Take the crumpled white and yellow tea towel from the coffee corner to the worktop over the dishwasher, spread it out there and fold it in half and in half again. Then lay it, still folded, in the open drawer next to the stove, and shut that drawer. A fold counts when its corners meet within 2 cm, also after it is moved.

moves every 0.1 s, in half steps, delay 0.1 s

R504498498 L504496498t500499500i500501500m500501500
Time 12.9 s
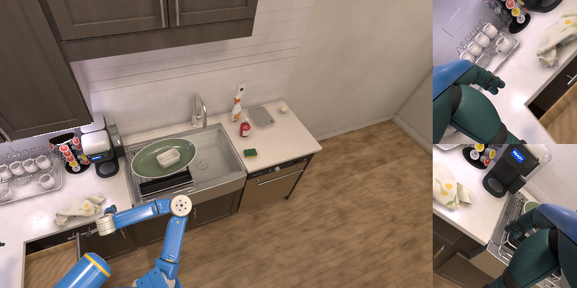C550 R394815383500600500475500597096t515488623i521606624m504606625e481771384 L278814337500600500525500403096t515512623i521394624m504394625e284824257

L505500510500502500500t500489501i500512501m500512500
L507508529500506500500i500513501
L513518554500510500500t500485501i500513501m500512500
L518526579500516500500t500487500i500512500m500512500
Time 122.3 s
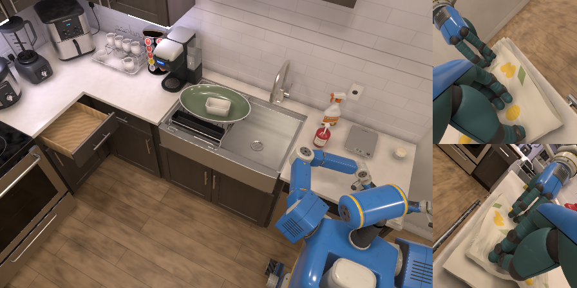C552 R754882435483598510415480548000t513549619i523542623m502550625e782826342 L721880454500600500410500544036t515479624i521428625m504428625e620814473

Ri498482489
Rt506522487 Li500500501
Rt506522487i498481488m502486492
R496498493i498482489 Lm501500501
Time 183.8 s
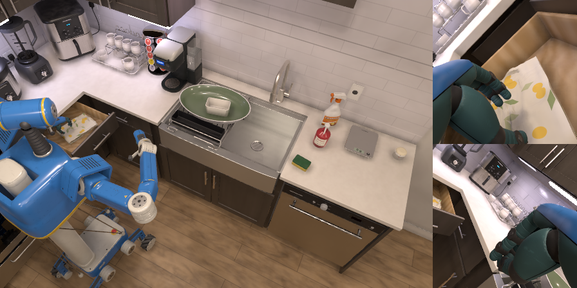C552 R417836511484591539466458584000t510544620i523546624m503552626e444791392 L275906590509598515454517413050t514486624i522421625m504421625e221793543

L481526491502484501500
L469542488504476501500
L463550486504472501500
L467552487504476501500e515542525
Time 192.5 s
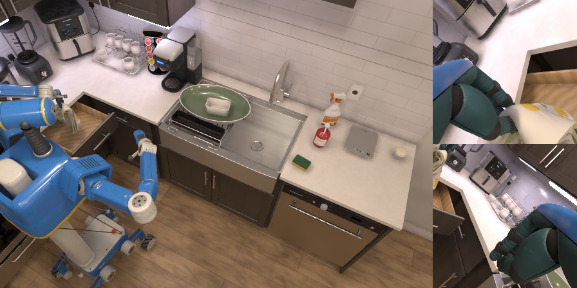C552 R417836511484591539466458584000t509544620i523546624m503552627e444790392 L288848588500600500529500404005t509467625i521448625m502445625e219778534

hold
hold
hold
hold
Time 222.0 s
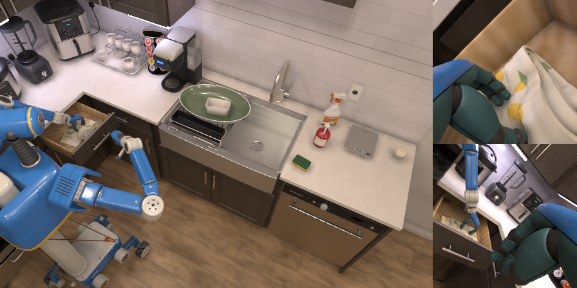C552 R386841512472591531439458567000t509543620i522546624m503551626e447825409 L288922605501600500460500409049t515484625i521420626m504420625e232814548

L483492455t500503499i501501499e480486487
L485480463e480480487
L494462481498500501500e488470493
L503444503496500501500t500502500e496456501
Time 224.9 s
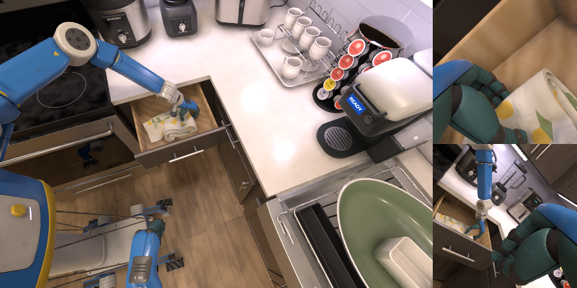C564 R464627255500591542500458591000t509543620i522546624m503551626e440611137 L463710391481598491412479457044t515483624i522424626m504425625e394598378

L492500495i500506500m500505500
L492500495t501496500m500505500
L493500496t501496500i500506500m500505500
L492500497t501495500i500506500m500505500
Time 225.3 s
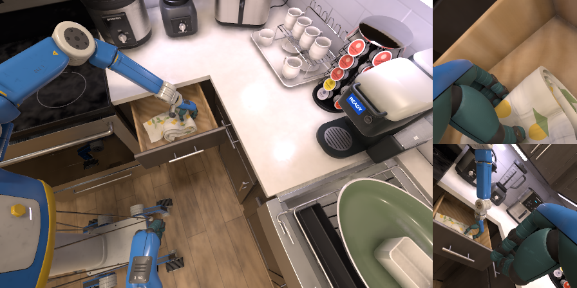C564 R464627255500591542500458591000t509543620i522546624m503551626e440611137 L462711390481598491412479457034t514479624i522430626m504430625e393597379

L490500496i500506500m500505500
L492500495t500495500i500506500m500505500
L492500495t500495500i500506500m500505500
L492502495t500495500i500507500m500506500
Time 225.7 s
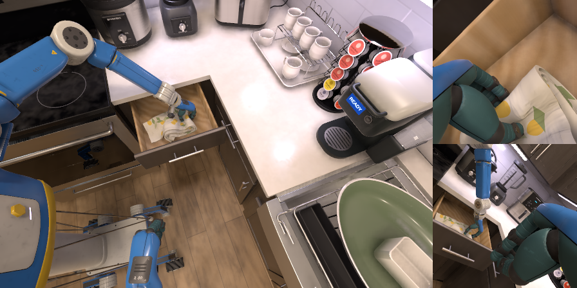C564 R464627255500591542500458591000t509543620i522546624m503551626e440611137 L461711389481598491412479457023t514475624i522437626m504436626e392597379

L490502496t501495500i499507500m500506500
L490502496t501495500i499508499m500506499
L490504496t501494500i499509499m500507499
L490504496t501498500m500507499
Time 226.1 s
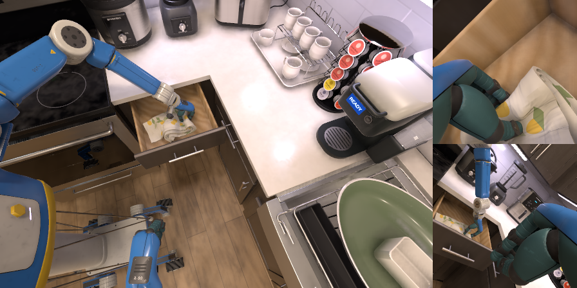C564 R464627255500591542500458591000t509543620i522546624m503551626e440611137 L460711389482598491412480457016t514472625i521442627m504441626e391597379

Li500504498
L492504497t501498499i500503498m500507499
Lm500507499
Lm500507499
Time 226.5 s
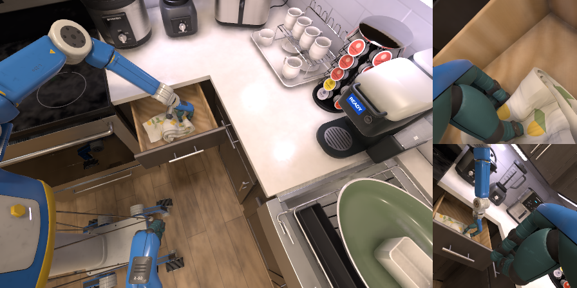C564 R464627255500591542500458591000t509543620i522546624m503551626e440611137 L459711388482598491412480457015t514474625i521443626m504445627e391597380

Lt501489498i500506498m500504498
Lt503474493i499515494m501508495
Lt505461485i498524489m501512492
Lt505458481i498525487m501515491
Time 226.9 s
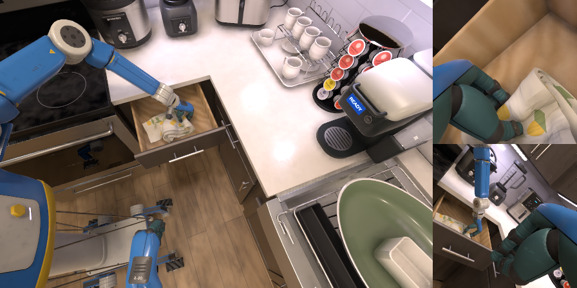C564 R464627255500591542500458591000t509543620i522546624m503551626e440611137 L459711388481598491412479457011t514472625i521446625m504447626e391597380

hold
Lt505460481i498524487
hold
Lt506460481i498525487m502515492
Li498526487
Lt506459481m502516492
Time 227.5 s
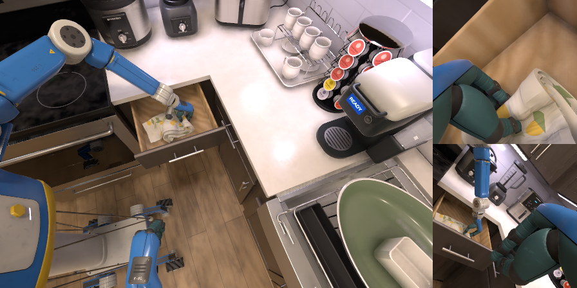C564 R464627254500591542500458591000t509543620i522546624m503551626e440611137 L459711388481598491412479457007t514470624i521447625m503448625e390597380

L496494500
L494478499501498498500i497526486
L490462496502496497500t506458480i497527486m501516491
L492446495502496497500
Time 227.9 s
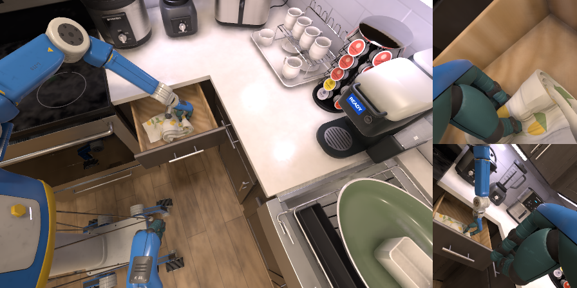C564 R464627255500591542500458591000t509543620i522546624m503551626e440611137 L458709388482598491412480456007t515470625i521448626m504448626e389596380

L493444493502496497500m501517491
L493450493502496497500
L494464494
Lt506457480
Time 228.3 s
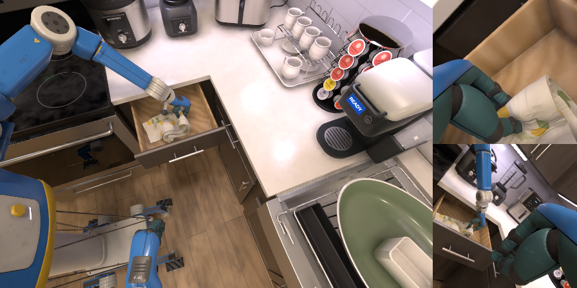C564 R464627255500591542500458591000t509543620i522546624m503551626e440611137 L457699387485599492413483454007t514470625i522449626m504449626e383590382

L498494499
hold
Li496527486m502517491
hold
hold
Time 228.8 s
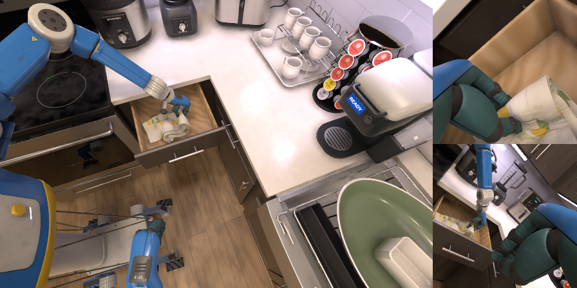C564 R464627255500591542500458591000t509543620i522546624m503551626e440611137 L457698387485598492413483454007t514470625i522449626m503449626e382589383

Lt506455479
L498494496
L494478494500496500500i496527485
L488458493501492498500
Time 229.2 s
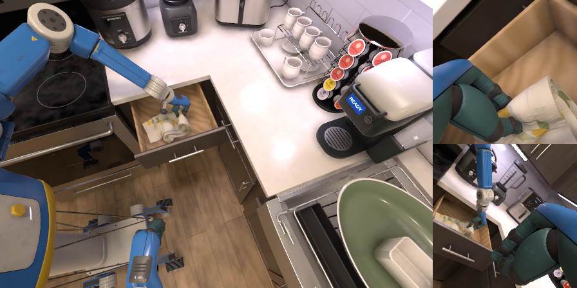C564 R464627255500591542500458591000t509543620i522546624m503551626e440611137 L457697387485598492413483453006t514471625i522449626m504449627e382589383

L483440489501488498500
L479428484501486498500e465458504
L479422484501486498500e464454501
L479424484501486498500
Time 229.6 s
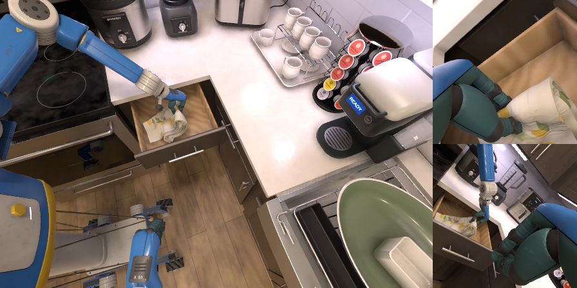C564 R464627255500591542500458591000t509543620i522546624m503551626e440611137 L454686385487599492417484446006t514471625i522449626m504449627e376583384

L480424483501484498500
L478424482501484498500
L474426481501482498500
L472428480501482498500
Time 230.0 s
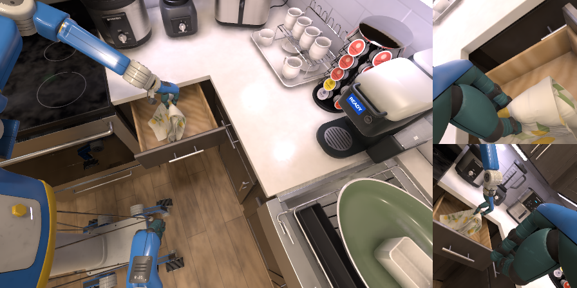C564 R464627255500591542500458591000t509543620i522546624m503551626e440612137 L450671382489599491423486437006t513471625i522449626m504449627e367575384

L473428479501482498500
L473428476503480499500
L471428475503480499500
L469430474503480499500
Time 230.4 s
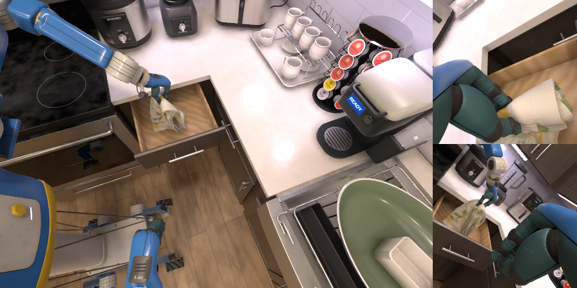C564 R464627255500591542500458591000t509543620i522546624m503551626e440612137 L445657378492599491432488427006t513471625i522450626m504449627e359570383

L469432474501480498500
L469432474501478498500
L468432475503478499500
L470432476503480499500
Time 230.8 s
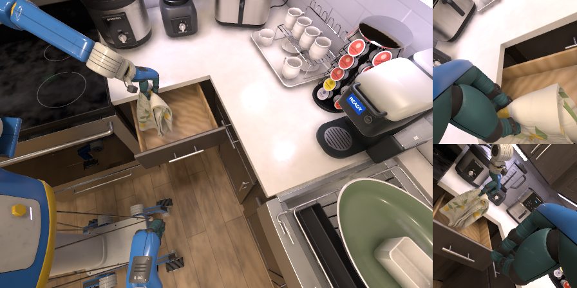C564 R464627255500591542500458591000t509543620i522546624m503551626e440612137 L439644373495600492444490418006t512471625i522450626m504449627e351567381

L475442480501484498500
L480454483500486500500
L488472490
hold
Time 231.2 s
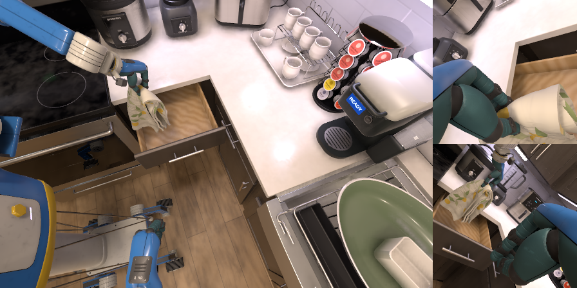C564 R464627255500591542500458591000t509543620i522546624m503551626e440612137 L434633369496600492453491412006t511470625i522450626m504449627e347565380

hold
hold
hold
hold
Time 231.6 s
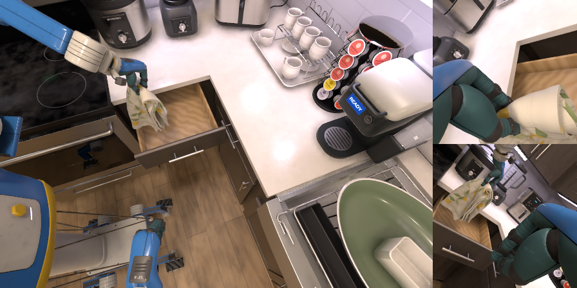C564 R464627255500591542500458591000t509543620i522546624m503551626e440612137 L434633369496600492453491412006t511470625i522450626m504449627e347565380

hold
hold
hold
hold
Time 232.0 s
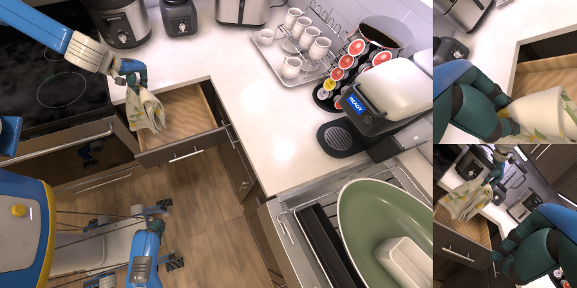C564 R464627255500591542500458591000t509543620i522546624m503551626e440612137 L434633369496600492453491412006t511470625i522450626m504449627e347565380

hold
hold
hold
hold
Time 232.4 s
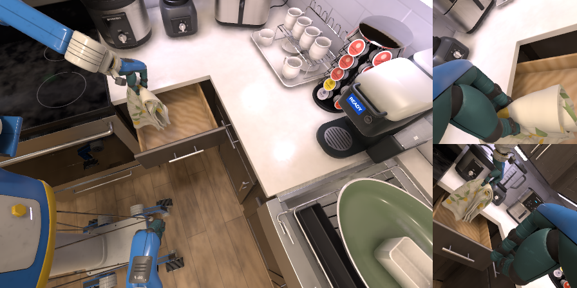C564 R464627255500591542500458591000t509543620i522546624m503551626e440612137 L434633369496600492453491412006t511470625i522450626m504449627e347565380

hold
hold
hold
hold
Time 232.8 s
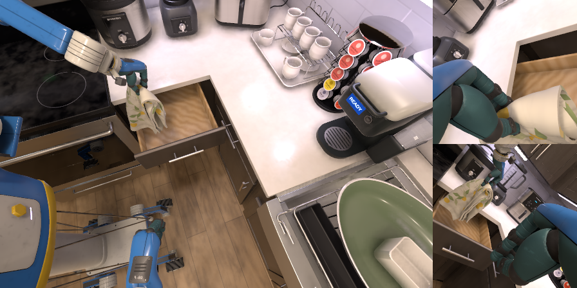C564 R464627255500591542500458591000t509543620i522546624m503551626e440612137 L434633369496600492453491412006t511470625i522450626m504449627e347565380

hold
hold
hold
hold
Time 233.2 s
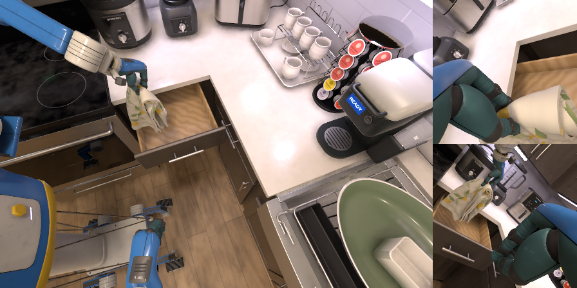C564 R464627255500591542500458591000t509543620i522546624m503551626e440612137 L434633369496600492453491412006t511470625i522450626m504449627e347565380

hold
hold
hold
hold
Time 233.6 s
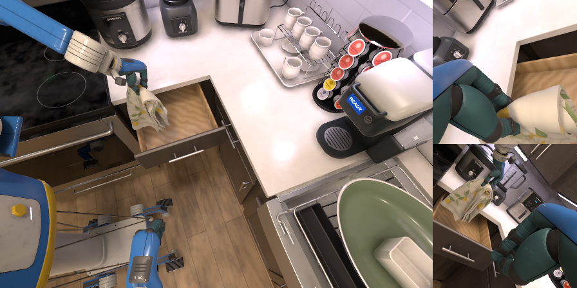C564 R464627255500591542500458591000t509543620i522546624m503551626e440612137 L434633369496600492453491412006t511471625i522450626m504449627e347565380

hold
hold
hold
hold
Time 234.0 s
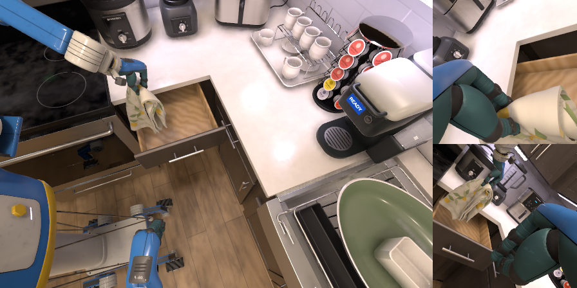C564 R464627255500591542500458591000t509543620i522546624m503551626e440612137 L434633369496600492453491412006t511470625i522450626m504449627e347565380

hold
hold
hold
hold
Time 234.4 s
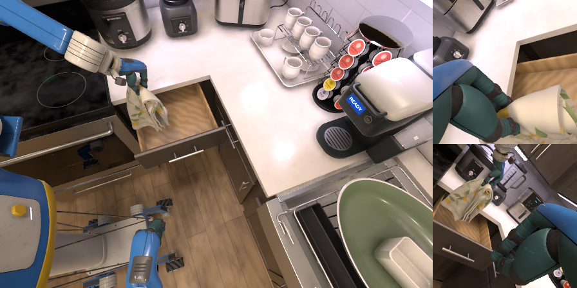C564 R464627255500591542500458591000t509543620i522546624m503551626e440612137 L434633369496600492453491412006t511471625i522450626m504449627e347565380

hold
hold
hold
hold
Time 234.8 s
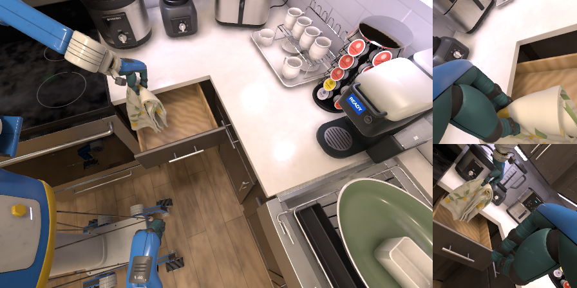C564 R464627255500591542500458591000t509543620i522546624m503551626e440612137 L434633369496600492453491412006t511471625i522450626m504449627e347565380

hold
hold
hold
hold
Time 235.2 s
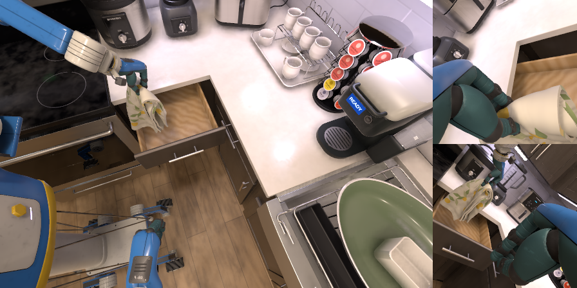C564 R464627255500591542500458591000t509543620i522546624m503551626e440612137 L434633369496600492453491412006t511470625i522450626m504449627e347565380

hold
L512488503504502498500
L530480509505506496500
L550470517509510494500
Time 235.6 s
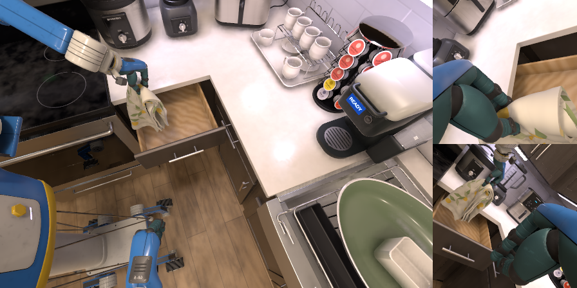C564 R464627255500591542500458591000t509543620i522546624m503551626e440612137 L436632370497600494452493413006t511470625i522450626m504449627e347565380

L562464525510512492500
L571460526513514491500e543490503
L575456528513516491500
L576456529513516491500m502518489
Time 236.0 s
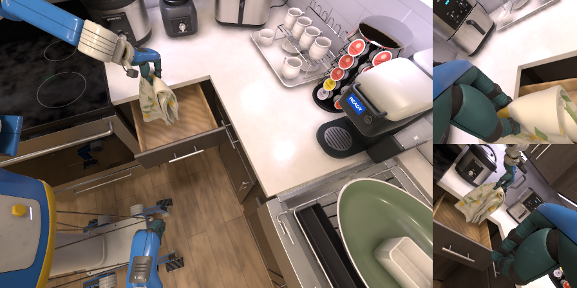C564 R464627255500591542500458591000t509543620i522546624m503551626e440612137 L449625375501600500444501417006t512470625i522450626m504449627e354564381

L578458530513514491500
L580464531512514489500
L582468530512514489500
L582476530511514490500
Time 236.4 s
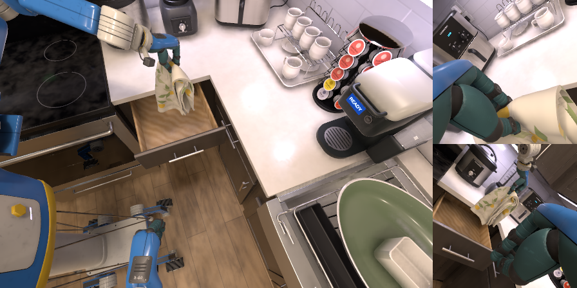C564 R464627255500591542500458591000t509543620i522546624m503551626e440611137 L466618382507599508436511424006t512470625i521449626m503449627e364563381

L582480530510512492500e560500495
L584486531508510491500e559500492
L587490531509510489500e563504490
L587496531508510491500m503518490
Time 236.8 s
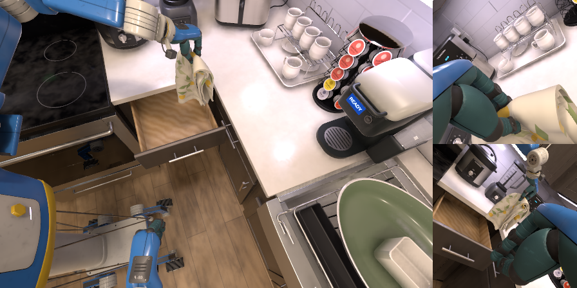C564 R464627255500591542500458591000t509543620i522546624m503551626e440611137 L484615388513598513431518430006t513470625i522449626m503449627e375563380

L584498531508508491500
L584496531508508491500
L584496531508508491500t507456479
L587496531506510490500m502518489
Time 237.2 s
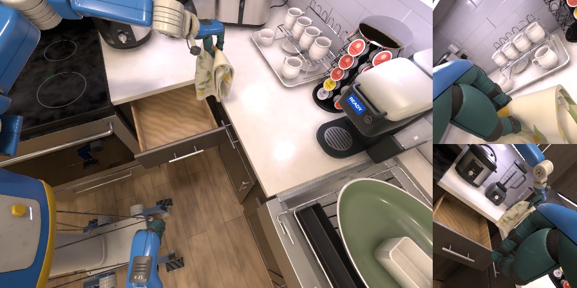C564 R464627255500591542500458591000t509543620i522546624m503551626e440611137 L502615395519597516428525435006t513469625i522449626m503449628e389566377

L585498530506510490500e573522470
L584498531508508491500e577524463
L584494531508508491500e584530456
L581496529507508493500e585538447
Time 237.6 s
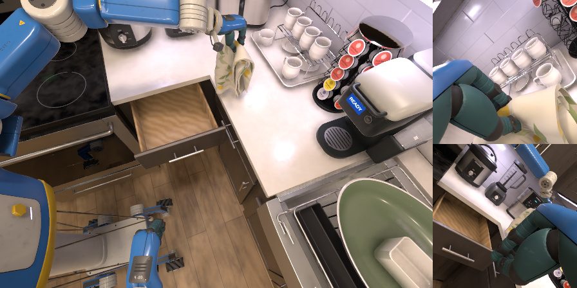C564 R464627255500591542500458591000t509543620i522546624m503551626e440611137 L520615402525595519426531441005t514469625i522448626m504448628e403571371

L573496527507508493500
L557496519505506492500
L540496516504504493500
L519496507
